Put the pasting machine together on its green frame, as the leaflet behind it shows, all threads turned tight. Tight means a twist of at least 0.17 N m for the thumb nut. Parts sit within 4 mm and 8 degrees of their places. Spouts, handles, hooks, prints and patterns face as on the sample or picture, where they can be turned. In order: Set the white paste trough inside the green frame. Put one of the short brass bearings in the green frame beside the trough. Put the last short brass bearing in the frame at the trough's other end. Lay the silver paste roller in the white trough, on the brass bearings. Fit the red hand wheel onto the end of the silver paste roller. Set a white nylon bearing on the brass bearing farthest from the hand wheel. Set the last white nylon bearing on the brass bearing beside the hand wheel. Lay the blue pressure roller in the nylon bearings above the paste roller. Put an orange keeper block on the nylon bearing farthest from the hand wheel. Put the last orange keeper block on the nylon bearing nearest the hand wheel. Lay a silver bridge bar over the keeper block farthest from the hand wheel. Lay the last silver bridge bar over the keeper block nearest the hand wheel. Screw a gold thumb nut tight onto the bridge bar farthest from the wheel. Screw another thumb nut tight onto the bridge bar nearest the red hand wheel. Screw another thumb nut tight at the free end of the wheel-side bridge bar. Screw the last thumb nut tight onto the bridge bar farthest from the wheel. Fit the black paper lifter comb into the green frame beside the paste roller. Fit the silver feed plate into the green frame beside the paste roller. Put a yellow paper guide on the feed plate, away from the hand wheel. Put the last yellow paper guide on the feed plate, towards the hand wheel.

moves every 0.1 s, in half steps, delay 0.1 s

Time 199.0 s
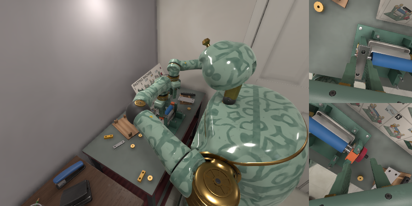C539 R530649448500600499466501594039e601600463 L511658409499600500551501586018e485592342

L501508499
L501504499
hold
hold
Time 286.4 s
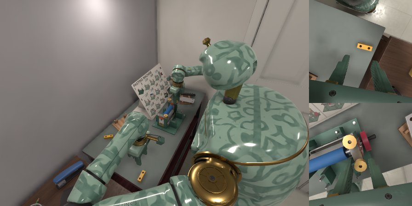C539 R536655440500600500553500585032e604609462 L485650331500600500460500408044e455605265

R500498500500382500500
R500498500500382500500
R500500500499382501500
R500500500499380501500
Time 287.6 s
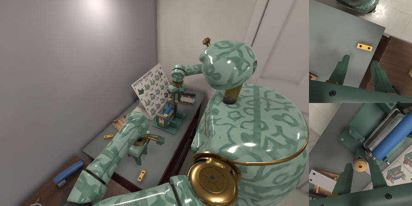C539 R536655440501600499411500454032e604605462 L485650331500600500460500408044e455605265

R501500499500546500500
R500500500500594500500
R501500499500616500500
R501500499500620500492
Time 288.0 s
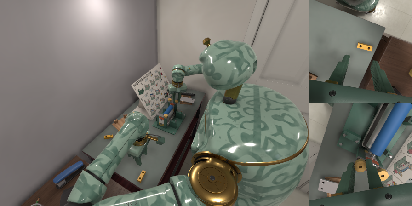C539 R536655440500600499400500495023e604605462 L485650331500600500460500408044e455605265

R501500499500620500500
R501500499500618500500
R501500499500618500500e503502500
R501500499500620500500
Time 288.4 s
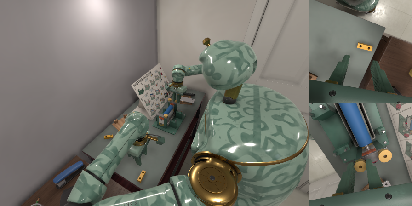C539 R536655440500600499433501575023e604607462 L485650331500600500460500408044e455605265

R501498499500620500500
R503498497500620500500
R503498497500620500500
R503498497499618499500
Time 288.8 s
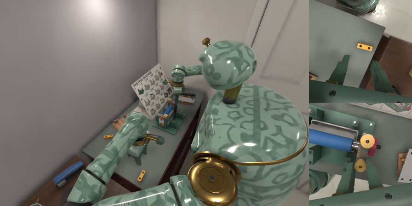C539 R536655440500600500517500599023e605608462 L484650331500600500460500408044e455605265

R503498497499618499500
R501498496500620500500
R501498496500620500500
R501498496499620501500e499506499
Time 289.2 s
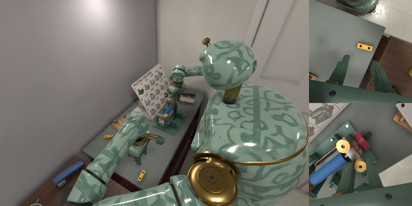C539 R536655440500600500587500549023e604610462 L485650331500600500460500408044e455605265

R500498497499618501500
R500498497499610501500
R500498497499570501500
R500498497499526501500
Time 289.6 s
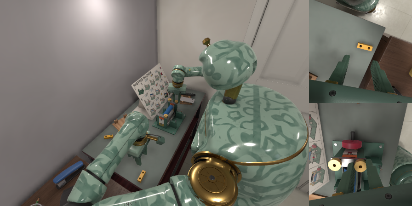C539 R536655440500600500595500469023e604612461 L485650331500600500460500408044e455605265

hold
hold
R500498497499448501510
R500498497499398501509
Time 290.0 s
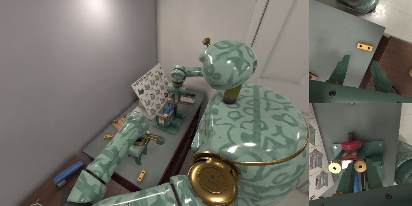C539 R536655440500600500595500468028e604612461 L485650331500600500460500408044e455605265

R501498499500382500500
R501500499500382500500
R501500499500380500500
R500498500500380503500
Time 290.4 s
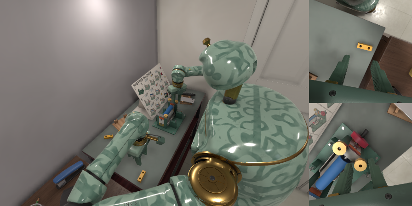C539 R536655440500600500585500553032e604610462 L485650331500600500460500408044e455605265

R501498501499382501500
R501498501500380500500
R500498500500380500500
R501500499500380500500
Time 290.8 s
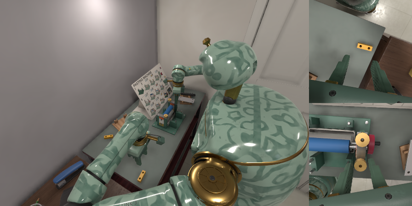C539 R536655440500600499511501599032e605608462 L485650331500600500460500408044e455605265

R500500500501382501500
R500498500501382501500
R501498499500380500500
R500498500500380500500
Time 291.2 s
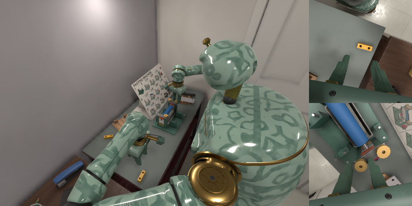C539 R536655440500600500430500572032e605607462 L485650331500600500460500408044e455605265

R500498500500380500500
R500500500500382500500
R500500500500382500500
R500500500500388500500
